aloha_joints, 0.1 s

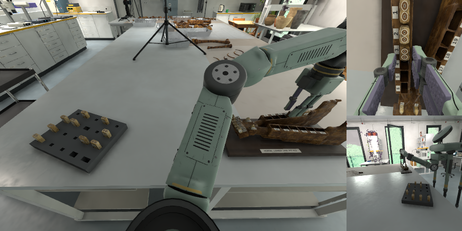R joints 17 114 88 62 69 103 1, 613 -468 131, 1 0 -100, -99 -12 -1, 26. Torso joints 617. Base. Head -1 43. Camera 239 -1 451, 73 -1 -68, -1 -100 0
[0.291, 1.995, 1.528, 1.087, 1.213, 1.796, 0.022, 0.22, 0.617, 0.000, 0.000, 0.000, -0.009, 0.751]

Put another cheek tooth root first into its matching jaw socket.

[0.219, 2.026, 1.489, 1.154, 1.183, 1.816, 0.019, 0.22, 0.617, 0.000, 0.000, 0.000, -0.009, 0.750]
